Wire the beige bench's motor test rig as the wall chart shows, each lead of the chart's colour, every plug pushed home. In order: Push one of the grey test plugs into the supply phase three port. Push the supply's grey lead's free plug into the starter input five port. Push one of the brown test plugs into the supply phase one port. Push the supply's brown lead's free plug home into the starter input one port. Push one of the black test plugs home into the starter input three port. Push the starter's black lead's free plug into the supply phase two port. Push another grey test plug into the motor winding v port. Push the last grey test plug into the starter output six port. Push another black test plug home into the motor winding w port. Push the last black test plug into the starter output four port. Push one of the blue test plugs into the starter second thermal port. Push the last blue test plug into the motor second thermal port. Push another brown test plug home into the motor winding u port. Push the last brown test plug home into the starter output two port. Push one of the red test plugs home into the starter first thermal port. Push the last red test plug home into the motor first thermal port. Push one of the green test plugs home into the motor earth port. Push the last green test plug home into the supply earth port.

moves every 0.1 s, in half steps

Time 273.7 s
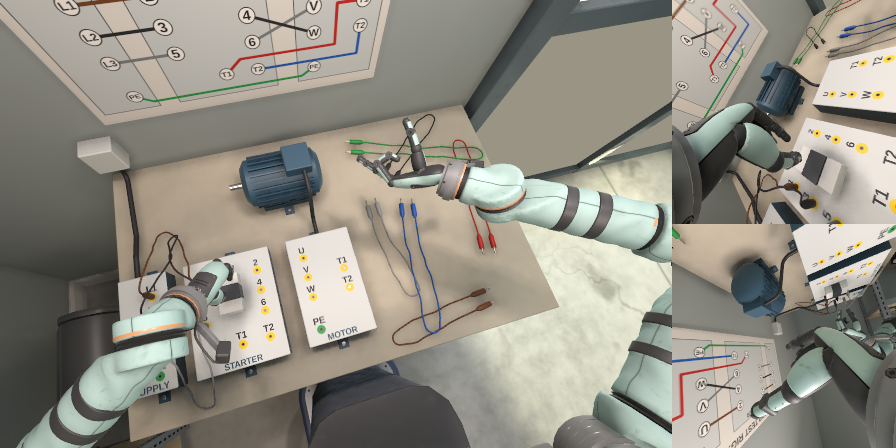C570 R527622329444487582426554459061t513489603i513589604m506536563e632598271 L458652272499600500477500403010t513477604i513445606m506463562e408633195

R514570498406544519500e489506509
R514568488414540516500e488504507
R512562478423536512500e490506508
R512556471432532508500e490506508
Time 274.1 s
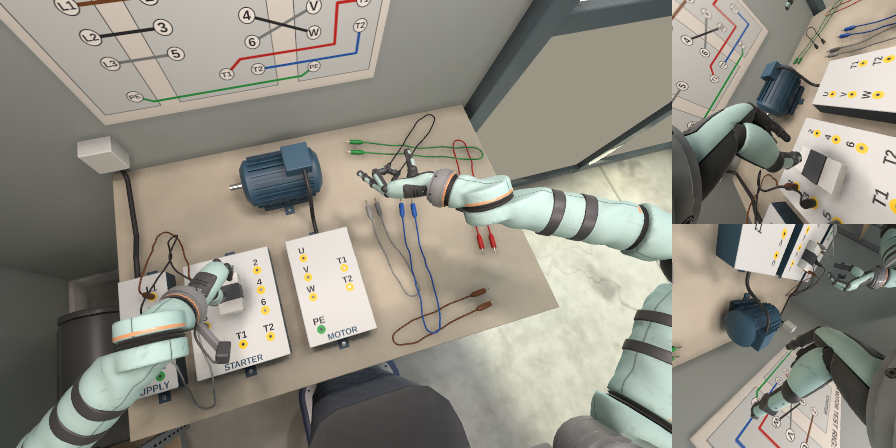C570 R531639328470541586409515462061t513489603i513589604m506536563e630600273 L458652272499600500477500403010t513477604i513445606m506463562e408633195

R508544471443526504500e490502508
R506534472456520503500e493506505
R504524477468514502500
R502512484478508500500
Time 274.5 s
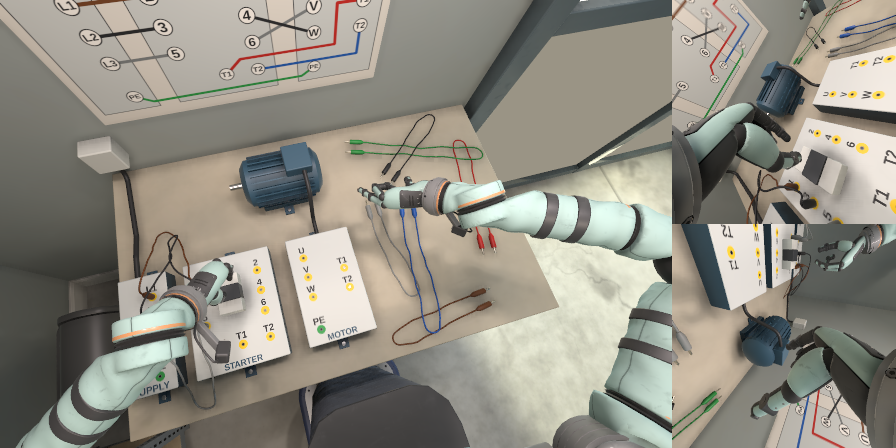C570 R532648322482568571403501474061t513489603i513589604m506536563e629601274 L458652272499600500477500403010t513477604i513445606m506463562e408633195

R503506490489504500500
hold
hold
hold
R501502497t500502501i500497501
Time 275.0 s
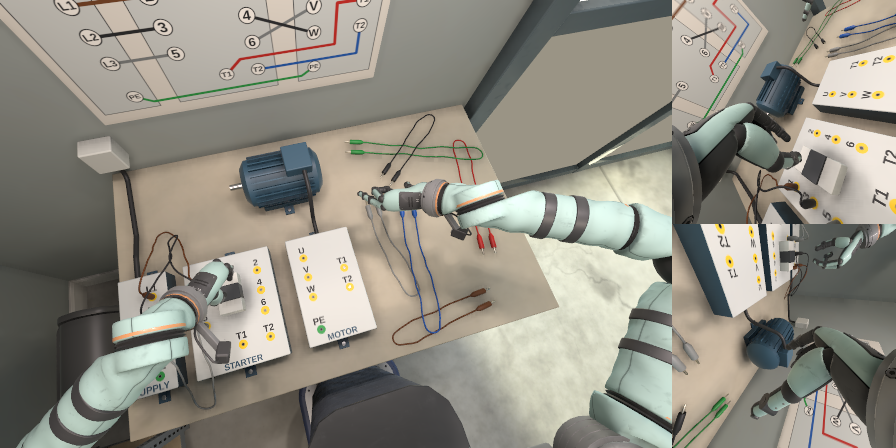C570 R532650321483572568403500476061t513489603i513589604m506536563e629601274 L458652272499600500477500403010t513477604i513445606m506463562e408633195

R501528497t500511501i500490501
R502556499t500517501i500484501
R502578499i500486501
R501588497t500511500i500488500
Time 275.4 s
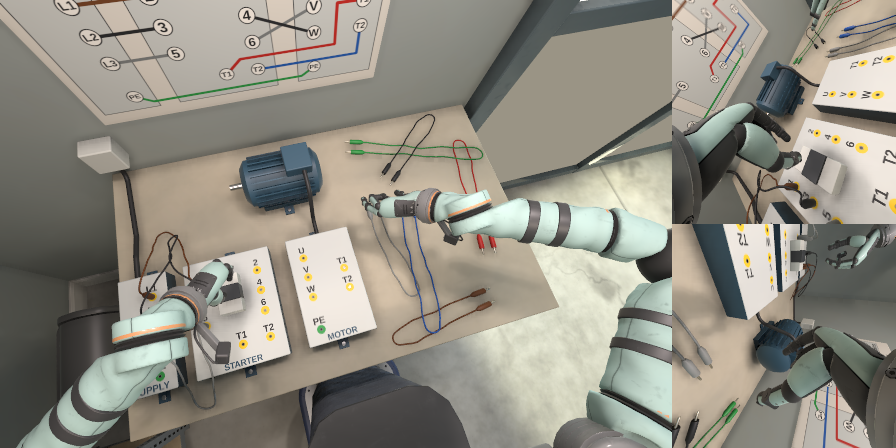C570 R532661321483572568403500476039t513504604i513575605m506536563e629608276 L458652272499600500477500403010t513477604i513445606m506463562e408633195

R503586497t500512500i500488500
R501578497t500513500i500489500
R501566497t500511500i500488500
R502554499t500509500i500495500
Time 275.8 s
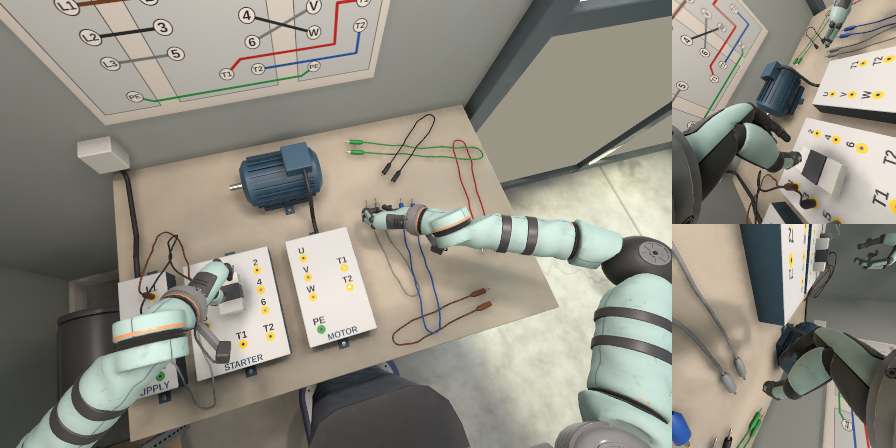C570 R533679321483572568403500476020t513517604i513561606m506536563e628622277 L458652272499600500477500403010t513477604i513445606m506463562e408633195

R501544497t500504500i500494500
R501534497t500503500
R501516497t500499500i500499500
Rt500510498i501489497m500500498
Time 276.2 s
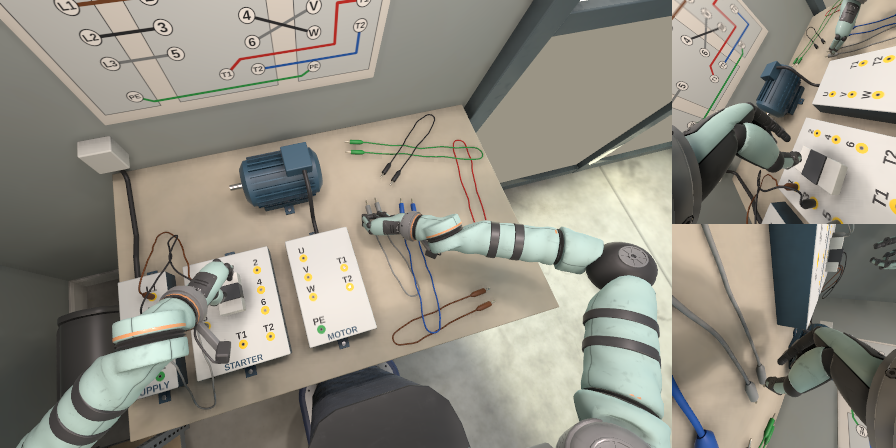C570 R533687321483572568403500476013t513521605i513556606m506536563e627629277 L458652272499600500477500403010t513477604i513445606m506463562e408633195

R501498497t500502500i500499500m500500499
Rt500507498i500493498
Rt499498501i499504501
hold
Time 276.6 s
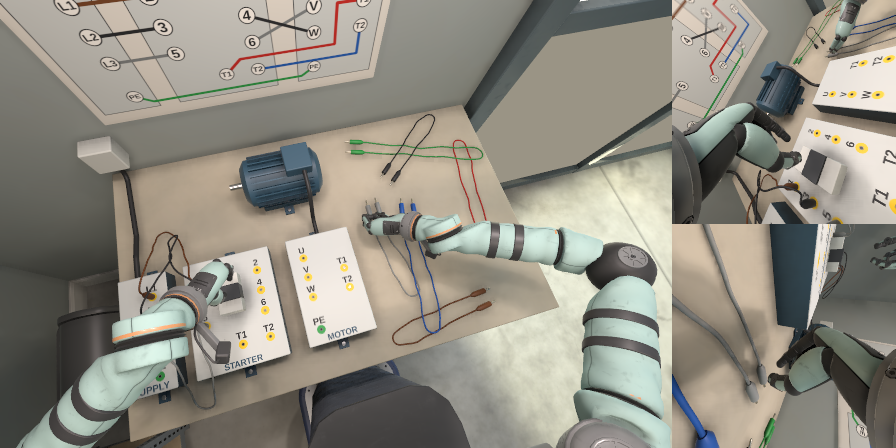C570 R533687321483572568403500476006t513526604i513552605m506536562e627629277 L458652272499600500477500403010t513477604i513445606m506463562e408633195

hold
R499508503502502499500t500499500
R499518507
R498520505503502501500
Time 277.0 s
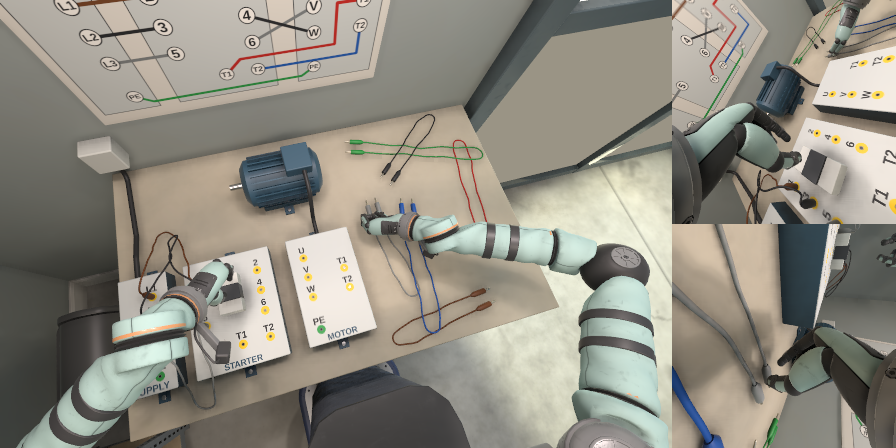C570 R532690322484571569403500477009t512524604i513554605m506537562e626631277 L458652272499600500477500403010t513477604i513445606m506463562e408633195

R498516505
R500512504
R500510504
hold
